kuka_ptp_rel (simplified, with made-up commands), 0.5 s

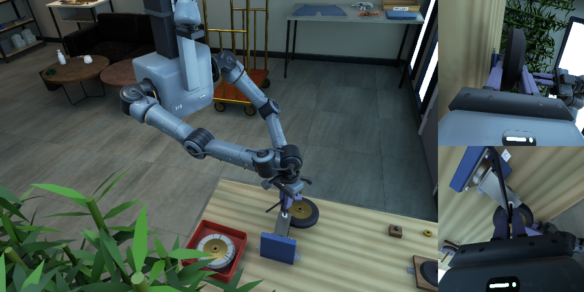R joints 66 -15 2 36 -32 -105 -40, 683 -51 169, 0 0 -100, -99 10 0, 11. L joints 32 29 -58 77 8 12 -46, 660 57 71, 75 -66 -1, 0 0 100, 36. Torso joints 436. Base. Camera 1129 -689 1014, -62 50 -60, 66 75 -7

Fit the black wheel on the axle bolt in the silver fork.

R: PTP_REL {A1 0.05, A2 0.00, A3 -0.02, A4 -0.09, A5 0.04, A6 0.06, A7 -0.01}
R: GRIP(0.0)
L: PTP_REL {A1 -0.33, A2 -5.75, A3 -1.64, A4 -0.42, A5 2.20, A6 -3.54, A7 -3.56}
L: GRIP(0.0)
